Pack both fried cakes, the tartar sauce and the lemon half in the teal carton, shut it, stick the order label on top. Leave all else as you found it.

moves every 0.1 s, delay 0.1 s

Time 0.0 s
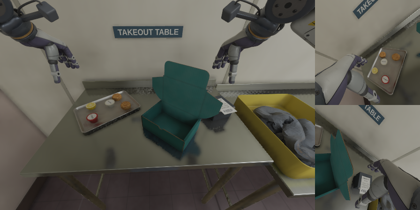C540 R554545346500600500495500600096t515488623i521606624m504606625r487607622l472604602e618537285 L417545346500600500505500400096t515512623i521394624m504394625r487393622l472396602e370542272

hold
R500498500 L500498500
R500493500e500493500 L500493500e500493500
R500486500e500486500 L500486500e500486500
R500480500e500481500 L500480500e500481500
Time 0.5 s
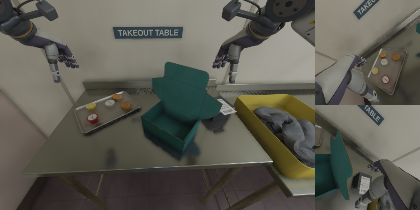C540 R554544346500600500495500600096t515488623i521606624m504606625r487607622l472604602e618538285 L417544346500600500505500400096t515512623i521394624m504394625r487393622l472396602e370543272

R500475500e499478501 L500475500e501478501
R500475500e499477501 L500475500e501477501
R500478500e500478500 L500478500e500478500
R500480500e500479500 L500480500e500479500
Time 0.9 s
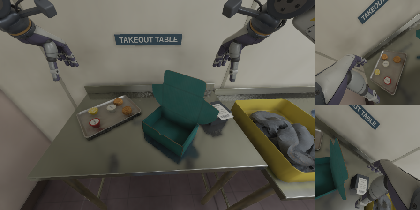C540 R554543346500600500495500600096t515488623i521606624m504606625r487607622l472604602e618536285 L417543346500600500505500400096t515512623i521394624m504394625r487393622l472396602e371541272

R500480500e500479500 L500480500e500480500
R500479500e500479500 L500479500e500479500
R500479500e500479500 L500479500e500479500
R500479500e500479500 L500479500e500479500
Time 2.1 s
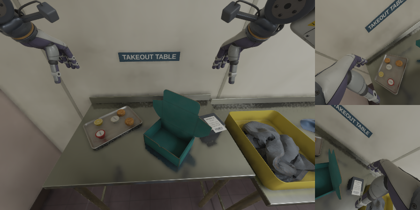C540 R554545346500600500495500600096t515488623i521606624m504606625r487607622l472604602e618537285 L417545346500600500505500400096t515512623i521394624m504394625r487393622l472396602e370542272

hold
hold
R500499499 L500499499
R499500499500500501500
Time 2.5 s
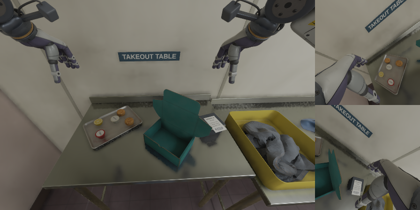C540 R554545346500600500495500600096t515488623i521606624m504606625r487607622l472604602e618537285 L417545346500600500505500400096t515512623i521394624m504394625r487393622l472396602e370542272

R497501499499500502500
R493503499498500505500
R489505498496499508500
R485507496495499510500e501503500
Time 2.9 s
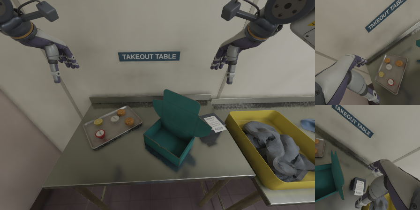C540 R552545345495600498495502600096t515488623i521606624m504606625r487607622l472604602e618537285 L417545346500600500505500400096t515512623i521394624m504394625r487393622l472396602e370542272

R481507494494499513500e502501498
R478507492492500515500e503503498
R475507491490501518500e502504499
R472506489488501521500e502506499
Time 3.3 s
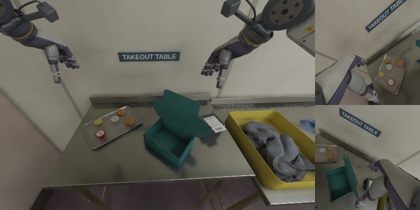C540 R541549341471594485492513599096t515488623i521606624m504606625r487607622l472604602e619539285 L417545346500600500505500400096t515512623i521394624m504394625r487393622l472396602e370542272

R471503488486502523500e502507499
R470499486483503525500e502509500
R469495485480505527500e503509499
R470490486477506529500e503508498
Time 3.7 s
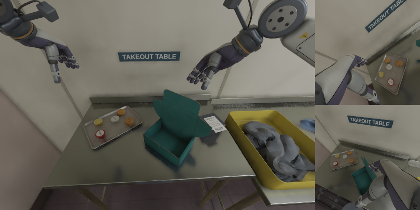C540 R526548334438571466488535593096t515488623i521606624m504606625r487607622l472604602e620543284 L417545346500600500505500400096t515512623i521394624m504394625r487393622l472396602e370542271

R472485487474508530500e503509498
R474480490470509531500e503509498
R478475494466510532500e504507496
R485471500463511532500e504509496
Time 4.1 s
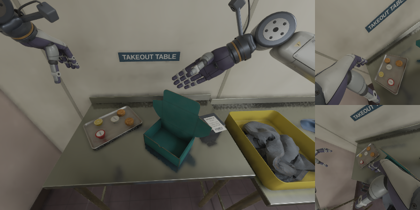C540 R513538330412517456476565573096t515488623i521606624m504606625r487607622l472604602e621546283 L417545346500600500505500400096t515512623i521394624m504394625r487393622l472396602e370542272

R491468507460512532500e504509496
R498470515458513531500e504511496
R505473522455513531500e504509495
R511477529452513531500e505510494
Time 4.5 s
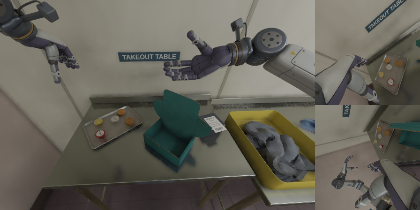C540 R512522336413453484451581531096t515488623i521606624m504606625r487607622l472604602e623550282 L417545346500600500505500400096t515512623i521394624m504394625r487393622l472396602e370542272

R517484534451512530500e505508493
R521493537450511530500e505507493
R523502538449510529500e505508493
R523511536449509528500e504508494
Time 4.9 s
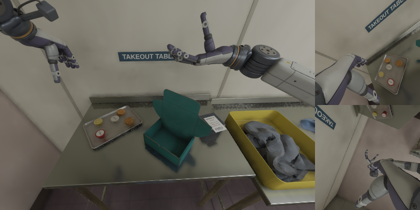C540 R520517353439430537423563490096t515488623i521606624m504606625r487607622l472604602e625553280 L417545346500600500505500400096t515512623i521394624m504394625r487393622l472396602e370542272

R521518533449509528500e503506495 Le500500500
R517520527450510526500
R512520519452510524500
R507514511457511521500
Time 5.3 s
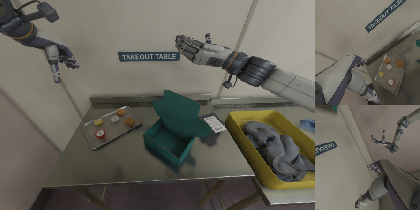C540 R530527369474469592403504474096t515488623i521606624m504606625r487607622l472604602e626554277 L417545346500600500505500400096t515512623i521394624m504394625r487393622l472396602e370542271

R504507503463511516500e498489502
R504502498468512512500
R508500496472513510500
R513500494473514510500
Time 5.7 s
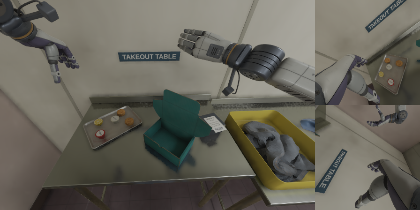C540 R533530370492510599403478494096t515488623i521606624m504606625r487607622l472604602e626551278 L417545346500600500505500400096t515512623i521394624m504394625r487393622l472396602e370542272

R517503492472514510500e499483498
R519507490471515511500
R520510487470515512500
R520514484470515512500
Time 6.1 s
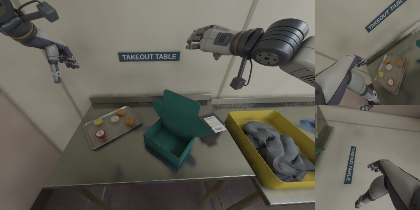C540 R542535364508556583411467531096t515488623i521606624m504606625r487607622l472604602e625544277 L417545346500600500505500400096t515512623i521394624m504394625r487393622l472396602e370542272

R519516482471515512500
R517516479471515512500
R515514477471514511500
R513512475473512510500e501492495
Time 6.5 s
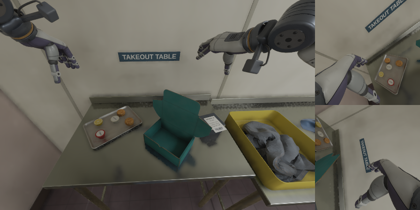C540 R549542355510584553425472559096t515488623i521606624m504606625r487607622l472604602e626542276 L417545346500600500505500400096t515512623i521394624m504394625r487393622l472396602e370542271

R510510475476511509500
R508508477479510508500
R507506479481508506500
R506504482484507504500
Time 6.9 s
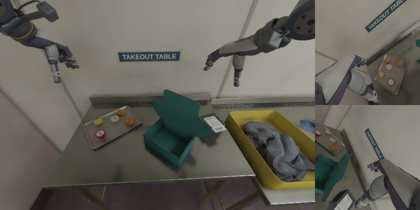C540 R553547344504598520439487578096t515488623i521606624m504606625r487607622l472604602e627540274 L417545346500600500505500400096t515512623i521394624m504394625r487393622l472396602e370542272

R504502485487505503500
R503501488491504503500
R502501491494503502500
R501500495496501501500
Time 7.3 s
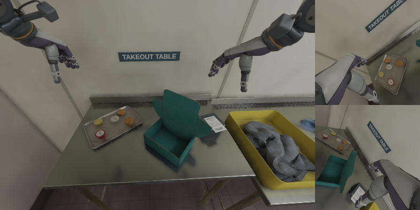C540 R555548336500600502445499584096t515488623i521606624m504606625r487607622l472604602e627540273 L417545346500600500505500400096t515512623i521394624m504394625r487393622l472396602e370542272

R500500498498500500500
hold
hold
hold
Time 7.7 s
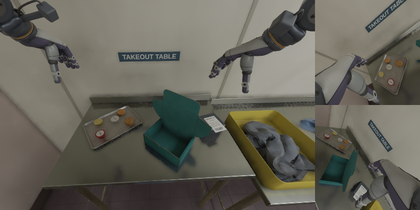C540 R555548336500600500446500584096t515488623i521606624m504606625r487607622l472604602e627540273 L417545346500600500505500400096t515512623i521394624m504394625r487393622l472396602e370542272

hold
Lr500502500
Li501500500m501500500r500520501l501508504
Li502500500r501551487l503537506
Li502500500m502500500r502561457l507561486
Lr502540448l506552460
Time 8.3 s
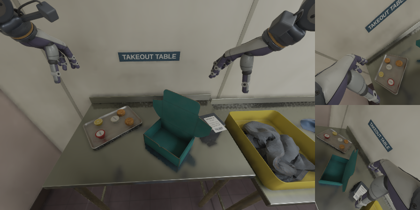C540 R555548336500600500445500584096t515488623i521606624m504606625r487607622l472604602e627540273 L417545346500600500505500400096t515512623i522395624m505394625r488434615l474422609e370542272

Lr502514464l504525456
Lr501501487l500503475
Ll500500492
Lr500499496l500500495
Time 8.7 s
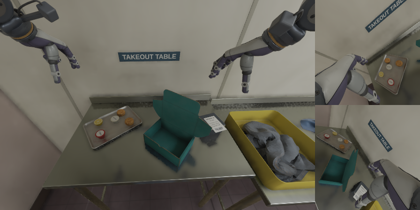C540 R555548336500600500445500584096t515488623i521606624m504606625r487607622l472604602e627540273 L417545346500600500505500400096t515512623i523394624m506394625r490460569l478461564e370542272

Rr500499500 Lr500500497
Ri501500500m501500500r500480501l501492504 Ll500499497
Ri502500500m502500500r501448487l503463506
Ri502500500r502438457l507439486
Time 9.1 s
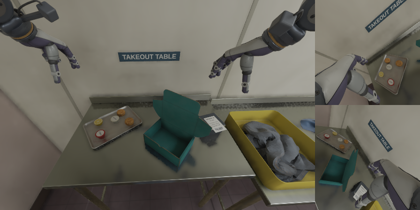C540 R555548336500600500445500584096t515488623i522605624m505606625r488580621l473590608e627540273 L417545346500600500505500400096t515512623i523394624m506394625r490460566l478461559e370542272

Rr502460447l506448460
Rl504475456
Rr501499488l501496475
Rr500500498
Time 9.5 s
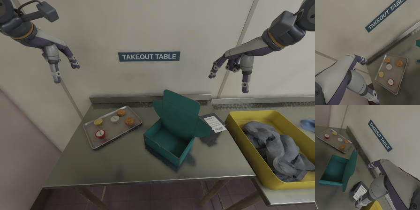C540 R555548336500600500446500584096t515488623i523606624m506606625r490540569l479538567e627540273 L417545346500600500505500400096t515512623i523394624m506394625r490460566l478461559e370542272

R500501500t500505501i500493501m500494500r500500497l500501495 L500501500t500495501i500507501m500506500
R498508498500498500500t500512501i500485501m500488500 L503507503500503500500t500489501i500508501m500511500
R494517495500496500500t500513501i501486501m500488500 L506517507500507500500t500492501i501507501m500505500
R489531491501494500500t500513500i501489500m500488500 L511530512500512501500t500495500i501504500m500505500
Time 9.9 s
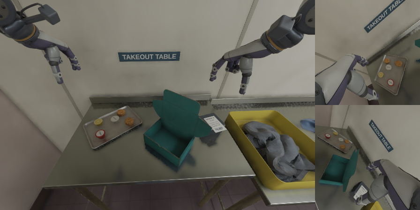C540 R554551335500600500444500583084t515496624i523594626m506597625r490540566l478539560e627540273 L418547347500600500502500400087t515504624i523402625m506402625r490460566l478461559e370543272

R484542488501492500500t500512500i500489500m500488500 L514541516501516501500t500492501i500505500m500504500r500500499
R482547486500492500500t500513500i500489500m500488500 L517547518501518501500t500499500i500501500m500503500
R481550485500493500500t500511500i500491500m500488500e505512493 L517549519501519501500
R481552486501494500500t500510499i500496499m500496499r500500499l501500499 L517549520501519501500i500499500
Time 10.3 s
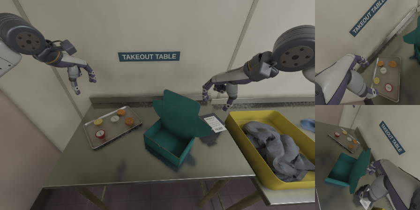C540 R547569330501600501435500576054t515512624i524580626m506582625r490540566l478539560e630546270 L424565354498600501478500403079t515499625i524405626m506405625r490460566l478461559e370550273

R483552487501495501500t500502500i500497500m501496500r500501500l501500500 L517549521501519501500r500500501
R484552489500496501500t500505500i500496500m500496500 L518548521501519501500e508517511
R484553491500497500500t501517497i499489499m500489498r500500498l500500498 L518549521502519501500
R484553493500497500500t500506499i500497499m500497499r500500499l500500499e496513509 L517548521502519501500
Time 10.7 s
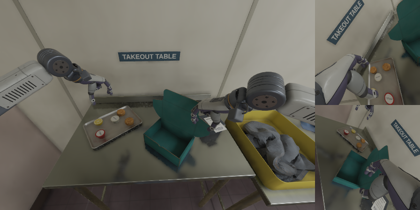C540 R540591324500600502430499571040t515519624i524574625m506576625r490541566l479539560e631552269 L432586363497600503450501413081t515501624i524405626m506405625r490460566l478461559e373558277

R483552495500496500500t500494500i500504500m500503500r500500501l500500501 L517548520501519501500
R483552497500494500500t499489502m500505502l500500501 L517547520501519501500
R484551499499494500500m500503501r500500501 L517548521501519501500
R488543500499494500500 L518548522501519501500
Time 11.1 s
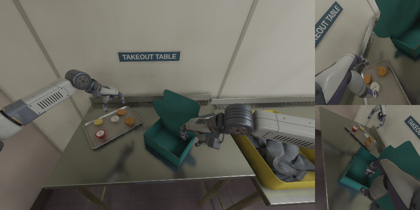C540 R532617322500600500424500565043t515518624i524576625m506576625r490540566l479539560e627562276 L440610374496600505425501434081t515501624i524405626m506405625r490460566l478461559e382570287

R493532500500495500500 L518547521501519501500
R496518500500497501500 L517546519502519501500
R499506500 L514543516502517501500
L510534511501513501500
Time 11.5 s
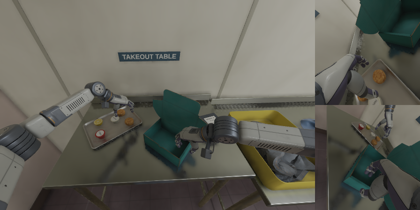C540 R529626322500600500421500561044t515517625i524576625m506576625r490540566l479539560e625565278 L447628381497600507411500454081t515501624i524405626m506405625r490460566l478461559e392578293

L505522506501509501500
L502510503
hold
hold
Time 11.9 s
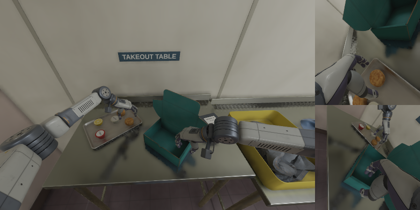C540 R529626322500600500421500561044t515517625i524576625m506576625r490540566l479539560e625565278 L449636384497600508407500464081t515501624i524405626m506405625r490460566l478461559e401582297

R500500500
R500501500t500508500i500495500m500494500 Lt500494500i500505500m500506500
R500504500t500514500i500489500m500488500 L500504500t500498500i500501500m500501500
R500509500t500513500i500489500m500488500 L500510501t500493501i500502500m500503500r500500498l501500499
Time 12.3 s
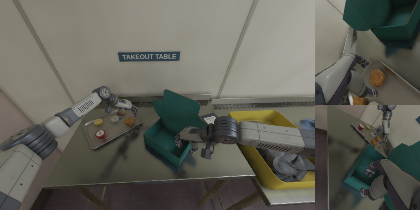C540 R529627322500600500421500561031t515524625i524571625m506570625r490540566l479539560e625566278 L449637384497600508407500464074t515498624i524408626m506409625r490460566l478461559e401583297

R500514500500500499500t500505500m500495500e498502503 L500517501t500495500i500504500m500505500r500500499l501500500
R500518500t500503500i500495500m500496500 L500521501500500499500t500496500i500504500m500505500
R500518500t500503499i500499500r500500499 L500520500i500504500m500505500r500500501l500500501e504506500
R500515499t500502500i500498500r500499500 L500516500t500497500i500504500m500504500
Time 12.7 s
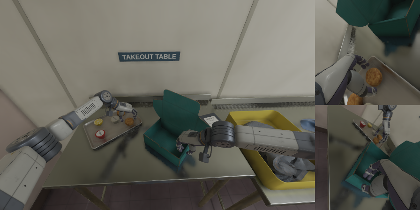C540 R529634322501600500421500561016t515531625i524563625m506563625r490540566l479539560e624568279 L449645384497600508407501464066t515493625i524412626m506413625r490460566l479461559e404586297

R500510499r500500501 L500509500i500504500
R500505500r500500501 L500506500t500499500i500501500m500501500
R500502500 Lt500495500i500502500m500504500r500499498l500500498
Lt500499500i500501500m500501500r499500500l500501500
